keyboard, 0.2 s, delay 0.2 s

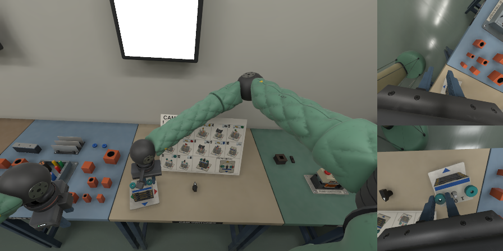R -134 690 371, 0 100 0, -98 0 -19, 25. L -341 579 189, 0 100 0, -25 0 97, 33. Base. Camera 1681, 4 69 73, 100 -5 0

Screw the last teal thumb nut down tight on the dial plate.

R> z15
